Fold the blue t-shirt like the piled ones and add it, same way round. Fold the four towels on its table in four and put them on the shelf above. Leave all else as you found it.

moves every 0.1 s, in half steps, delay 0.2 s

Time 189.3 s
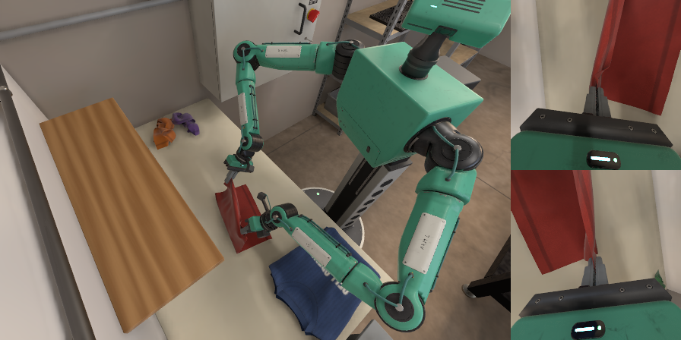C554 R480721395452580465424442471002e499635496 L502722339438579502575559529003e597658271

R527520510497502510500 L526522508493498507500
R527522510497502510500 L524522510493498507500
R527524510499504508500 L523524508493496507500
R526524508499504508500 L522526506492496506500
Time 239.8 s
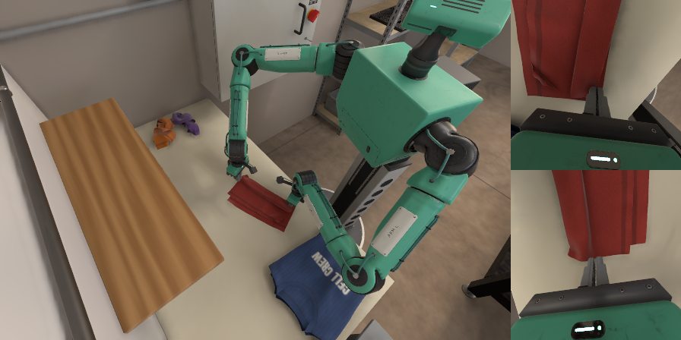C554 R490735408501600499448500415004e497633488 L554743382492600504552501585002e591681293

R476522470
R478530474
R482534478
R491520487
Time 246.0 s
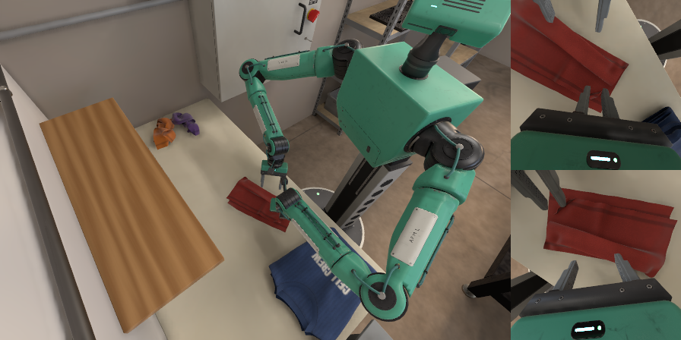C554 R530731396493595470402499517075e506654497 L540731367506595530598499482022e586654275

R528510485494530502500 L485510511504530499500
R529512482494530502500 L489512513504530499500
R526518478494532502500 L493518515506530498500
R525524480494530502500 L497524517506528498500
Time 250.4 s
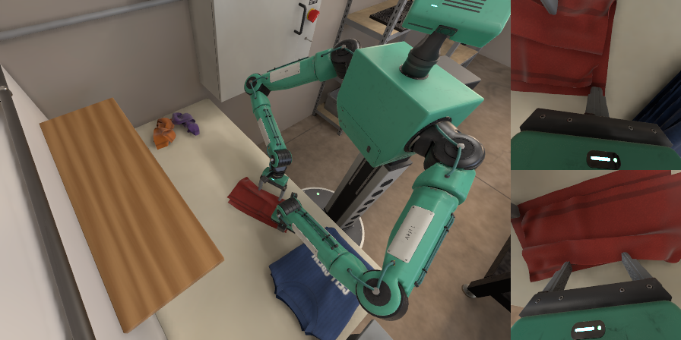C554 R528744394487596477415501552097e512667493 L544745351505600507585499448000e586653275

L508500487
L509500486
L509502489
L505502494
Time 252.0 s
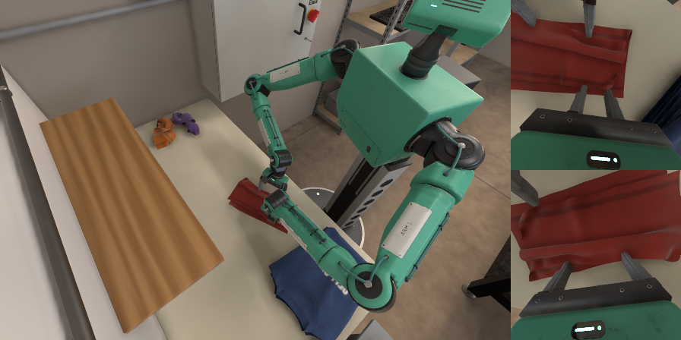C554 R528744394486596478415499552097e511667492 L533736361510598517585500448040e580651279

R501500502499500498503 L459504552509500496500
L462512547508500497500
R503500500500500500500 L472526540508500497500
R502502499500500500497 L479536530506500498500
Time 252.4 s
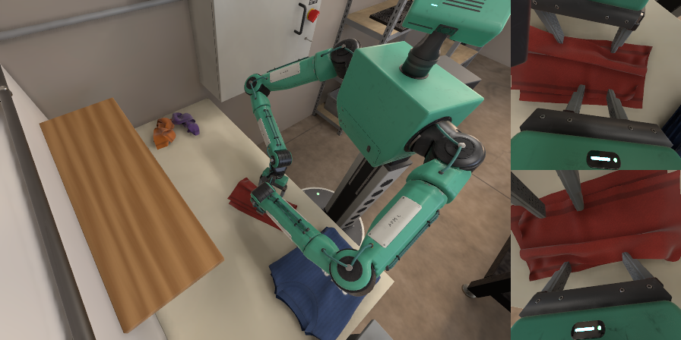C554 R528744394486596478415500552100e512667493 L523737373515596524585500448043e570655290

L489526515
hold
hold
hold
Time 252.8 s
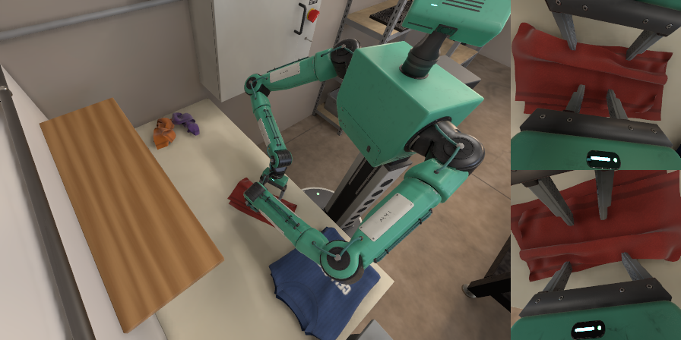C554 R528744394486596478415500552097e512667492 L520742377516595526585500448043e568659295

hold
R503500500499500498503
hold
R502502499500500500497
hold
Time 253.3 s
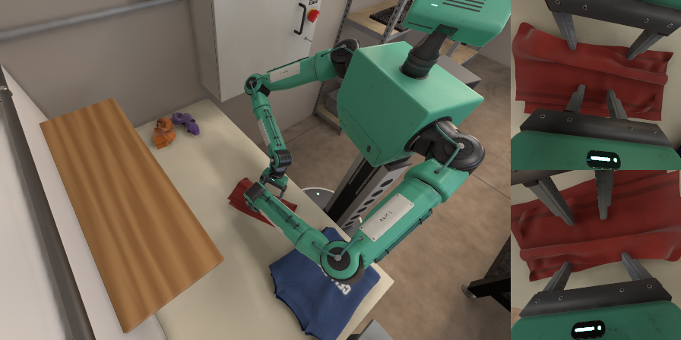C554 R528744394486596478415500552100e512667493 L520742377516595526585500448043e568659295

R503500500
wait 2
L501500502
R502502499500500500503 L501502502
L504502502
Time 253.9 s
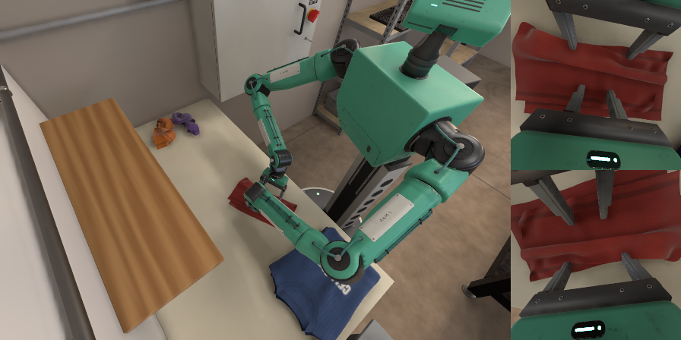C554 R528744394486596478415500552097e512667492 L520742377516595526585500448043e568659295

L503502500
R501500502499500498497 L503502500
hold
R503502500 L503500500
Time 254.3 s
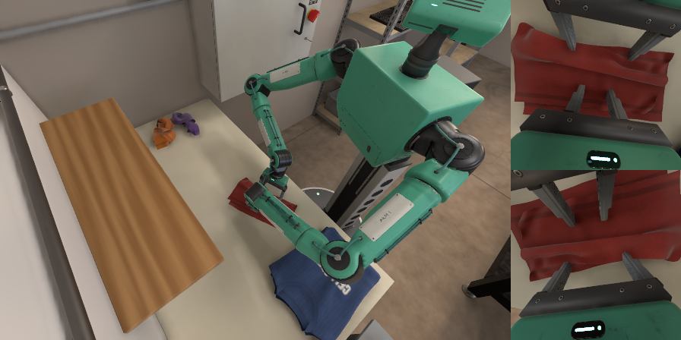C554 R528744394486596478415499552100e512667493 L520743377516595526585500448043e568659296

L503502500
L500502497
L499502491
R503500500500500500503 L497500490
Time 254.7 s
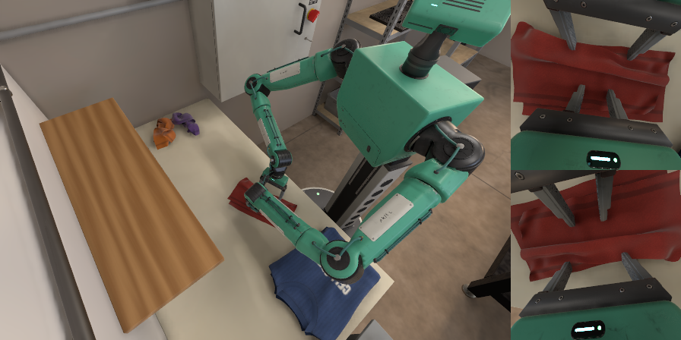C554 R528744394486596478415500552097e512667493 L520743377516595526585500448043e568660296

L499502488
R502502499 L499502488
R502502499499500498497 L497502490
L499500491
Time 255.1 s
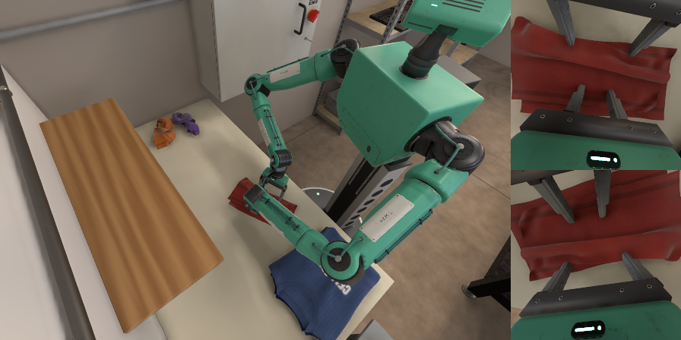C554 R528744394486596478414499552100e512667492 L520744375516595526585500448043e569660295

L499500491
R503500500 L499502488
L499502488
R502502499 L501504494
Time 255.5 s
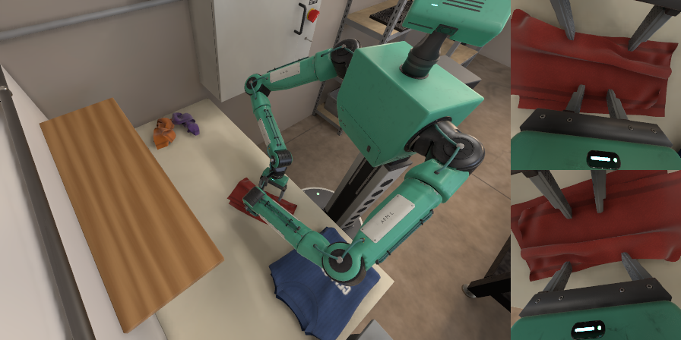C554 R528744394486596477415500552097e512667493 L519744373516595526585500448043e569660294

R502502499500500500503
hold
hold
R501502502500500497497
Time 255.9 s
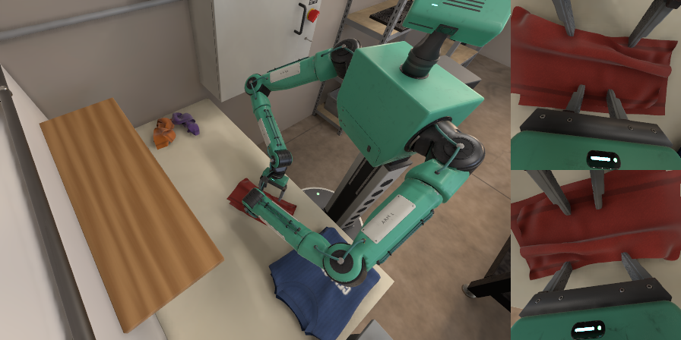C554 R528744394486596478414499552100e512667492 L519744372516595526585500448043e570659294

hold
hold
hold
R504492502 L502496499498498501500
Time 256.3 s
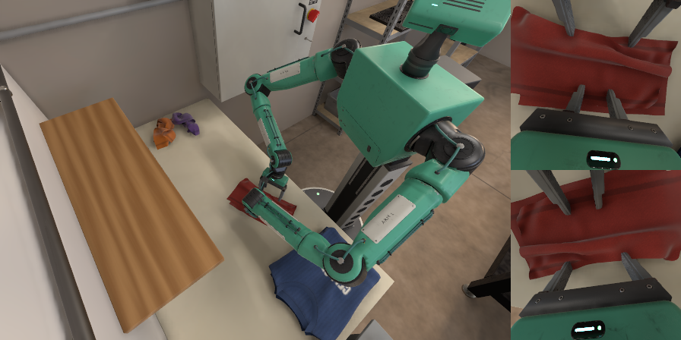C554 R528744394486597478414500552097e512667492 L519744372516595526585500448043e570659294

R505482504 L502490499
R502474503500498500503 L497484500497498502500
R504472502500496500460 L494482499495496504500
R500480497499498498460 L488488497495496504500
R494490492500500500460 L484496495496500501500
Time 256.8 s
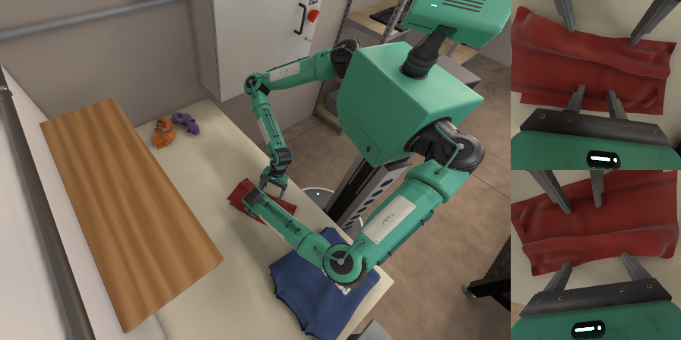C554 R529740395487597478414500551100e511665494 L518742372514596525586500449043e569658293

R492504489500500500468 L488504497
R495514489 L496510498498500501500
R500512493 L502508499
hold
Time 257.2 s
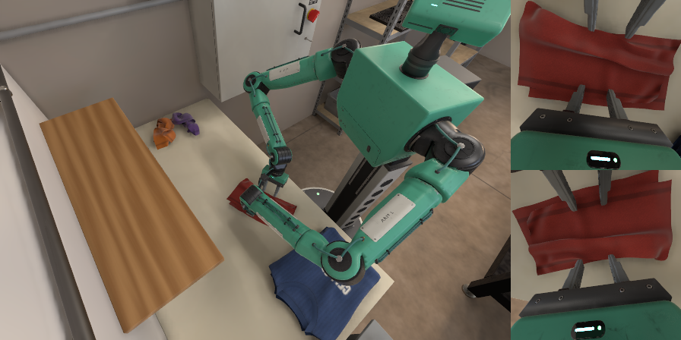C554 R527740393487597478414500550044e510665492 L515742371514597522587499450043e568658295

hold
hold
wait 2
L503500500
R500502500 L503502500
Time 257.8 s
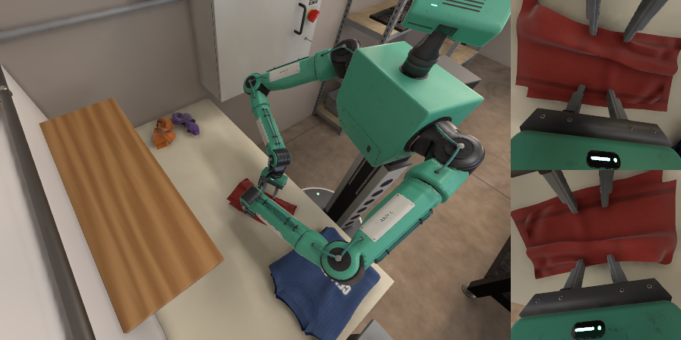C554 R527741393487597477414501550044e511665492 L515743371513597522587500450043e568658295

R500504500 L503504500
R502504499 L501506502
R502504499 L501504502
R502504499 L504504502
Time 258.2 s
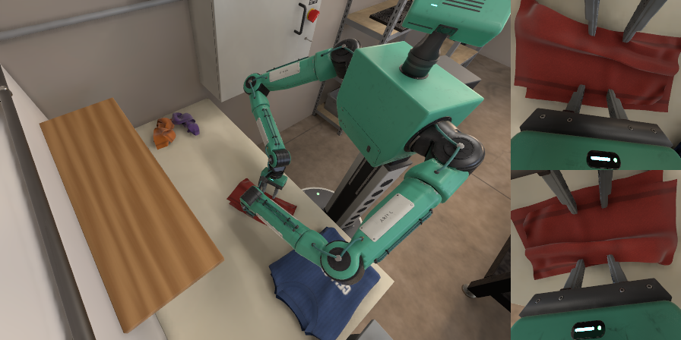C554 R527742392487597477414501550044e511666492 L515744371513597522587500450043e568659295

R502504499 L504504502
R502502499
R502502499
R502504499
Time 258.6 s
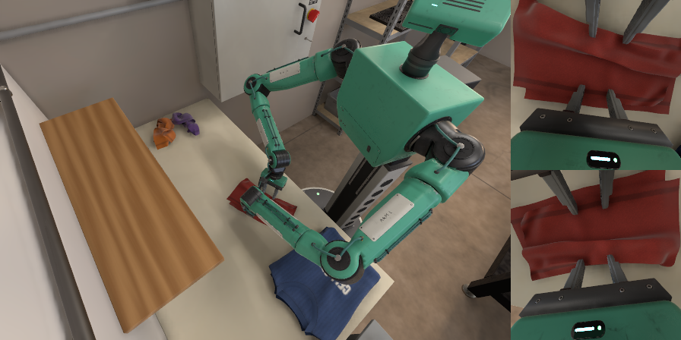C554 R527743392487597477414500550044e511666491 L515745371513597522587500450043e568659295

R500504500500500500490 L503504500500500500492
R499504498500500500490
hold
R502504499500500500503 L503502500
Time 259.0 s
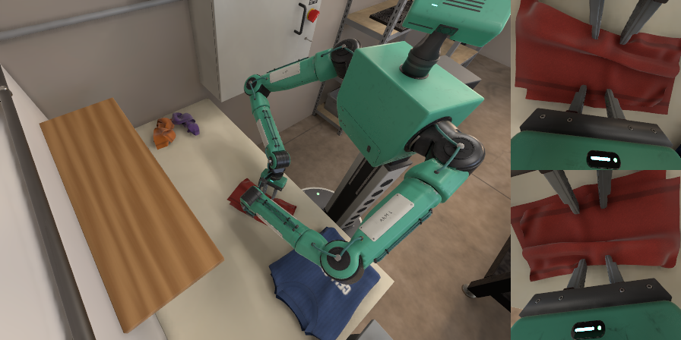C554 R527744392488597477414501550034e511667491 L515745371513597522587500450036e568659295

R502504499500500500496 L503502500502500499494
L503504500
hold
hold
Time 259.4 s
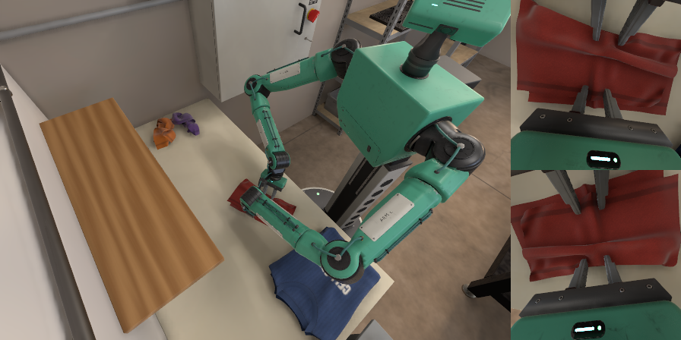C554 R526744392487597478414500550031e511667491 L515745371513597522587500450030e568659295

R502504499500500500492 L503504500500500500493
hold
hold
hold
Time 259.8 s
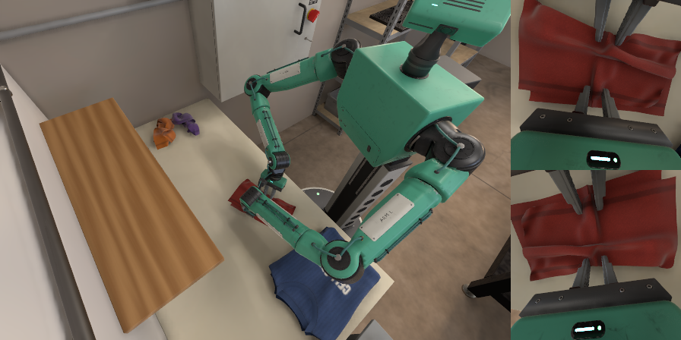C554 R526744392487597478414500550023e511667490 L515745371513597522587500450024e568659296

R503504500500500500494 L503502500500500500493
hold
L503504500
hold
R503504500499500498493 L503504500500500500493
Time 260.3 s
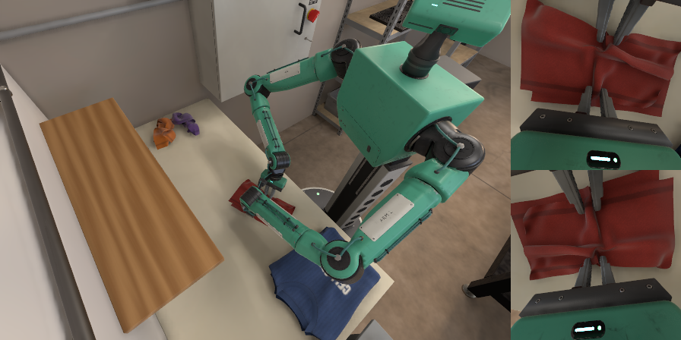C554 R526744392487597478414500550018e511667490 L515745371513597522587499450017e568659296

hold
L502504499500500500494
L502504499500500500494
R502504499500500500496
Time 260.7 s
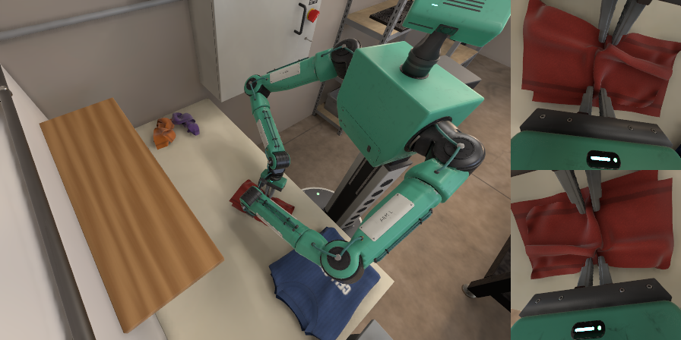C554 R526744392487597477414500550011e511667491 L515744371513597522587499450012e568659296

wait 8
R501506502
hold
R501504502
hold
hold
hold
hold
hold
R501506502
hold
hold
hold
R501504502
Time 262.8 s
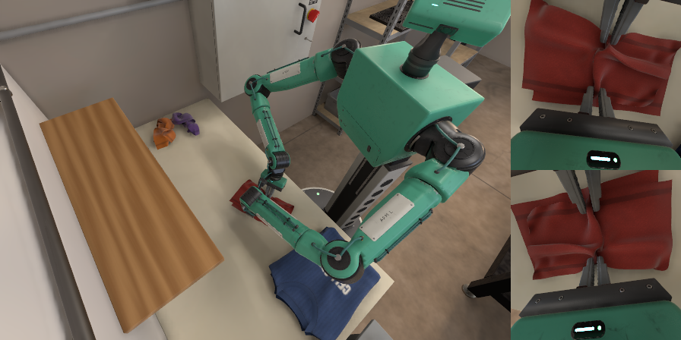C554 R527744392487596477414500550007e511667491 L515744371513597522587499450012e568659296

hold
hold
hold
R501506502
hold
hold
hold
R501504502
hold
hold
R501506502
hold
hold
R501504502
hold
hold
R501506502
hold
hold
R501504502
hold
hold
R501506502
hold
hold
hold
R501504502
hold
hold
hold
R501506502
hold
hold
hold
R501504502
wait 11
R501498502 L503498500
R501490502502498499500 L503490500500498503500
R501484502 L502484499
R503480500501498502500 L502480499
R503480500501498502495 L503480500
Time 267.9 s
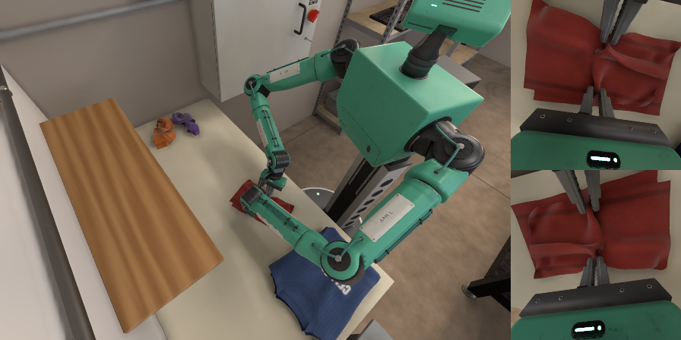C554 R526742392488597477413501550005e511666491 L515743371512597522587500451011e568658294

R503480500 L503482500500498500500
R502482499 L502482499
R502482499500498500500 L500482500
L501488502
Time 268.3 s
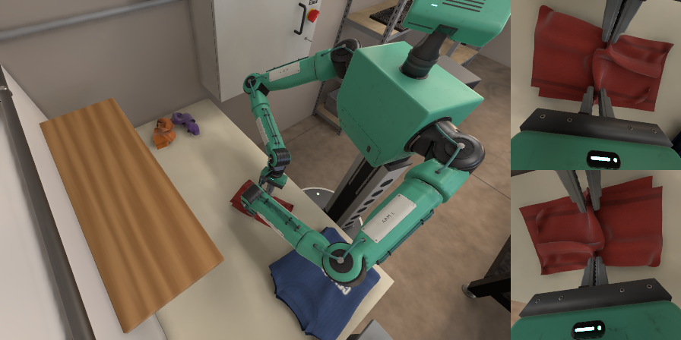C554 R527739392488597478413500549003e510665491 L515740371512597522588500452011e568657294

R501496502
hold
hold
L502500499
R503508500 L502508499
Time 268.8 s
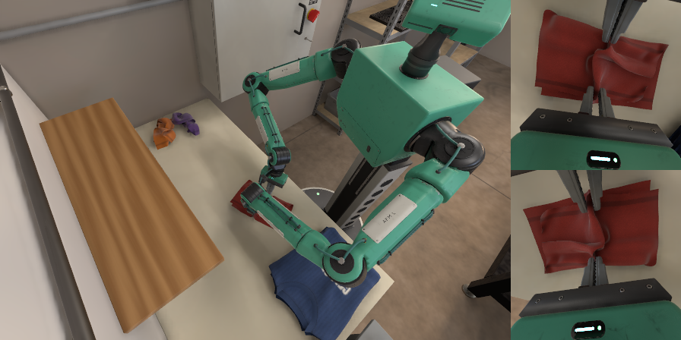C554 R527737392488597478412500548003e510664491 L515738371512597522588500452011e568656293

R502516499 L503516500
R502520499 L502522503
R502518499498500501514 L501520502500498500510
R503512500 L502512499500498500505
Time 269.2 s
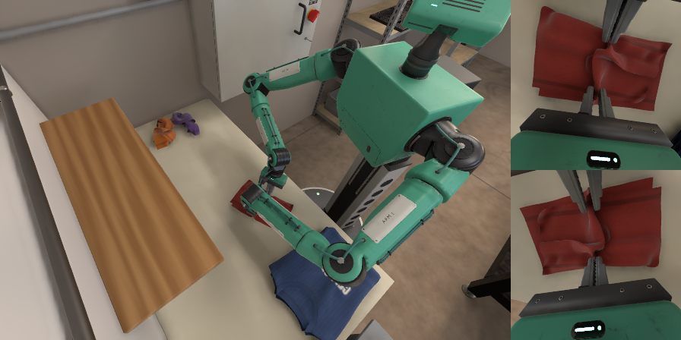C554 R526740392488597478412500548003e510665491 L515741371512597522588500452011e568658294

R504504502502502499527 L502502499498500501512
R504498502 L502498499
R503496500502500499500 L500496497498500501500
R502498503503498500500 L499498496497500502500
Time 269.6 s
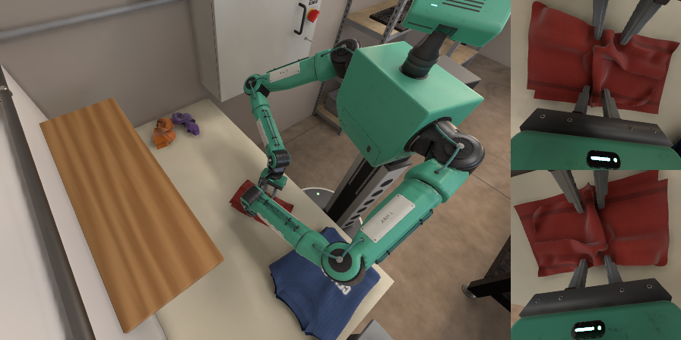C554 R527742392488597478413500549033e511666491 L515743371512597522588500452032e569658294

R504500505504500499500 L499500496497500502500
R506502505505500496500 L499502496496500501500
L499502496496500501500
R502500503502500499500 L500500497497500502500
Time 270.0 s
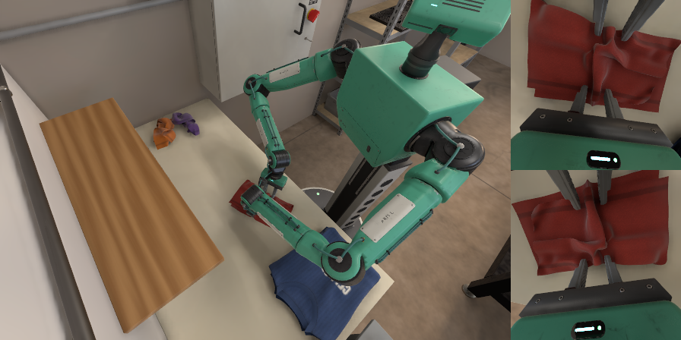C554 R527742393489598481412500548033e511666490 L514743370511597520588500452033e568658295

L502498499
hold
hold
R504492502502500499513 L500494493494500505504
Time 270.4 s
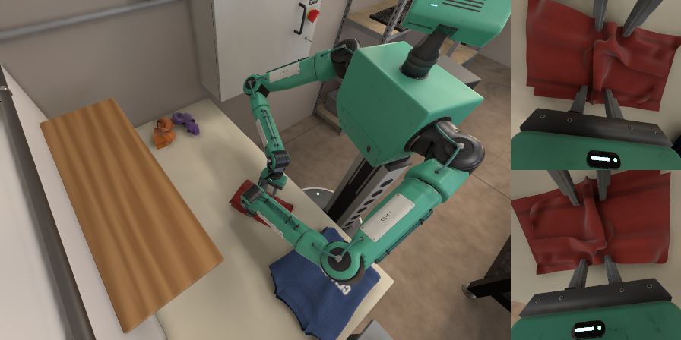C554 R527742393490598482412500548033e511666490 L514743369510598518588500452033e568658295

R505488504504500499515 L497490485486500508505
R502494503504500499500 L494494482483500510500
R501504502503500498500 L494502482483502510500
R501506502503500498500 L499504488489500505500
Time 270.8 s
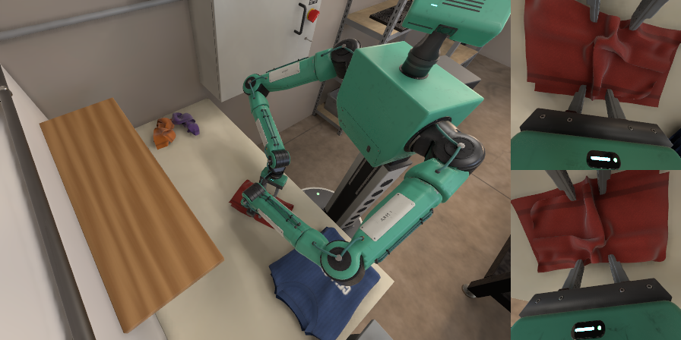C554 R528741394491598484413500548048e510665490 L513742367505599510588500452038e567655294

L501500494
L502498499498500501500
hold
hold
